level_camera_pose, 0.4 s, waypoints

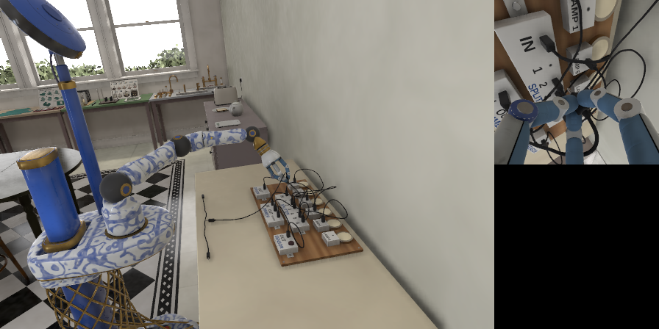R 118 612 1295, 53 79 -32, 69 -62 -38, 4, tips 0 -7 143, 11 3 146, -12 3 146. Base. Camera 750, -3 38 93, 100 9 0
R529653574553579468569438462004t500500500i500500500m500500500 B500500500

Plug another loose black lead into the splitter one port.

R530667573553579469569438462000t500505497i486495492m514495493
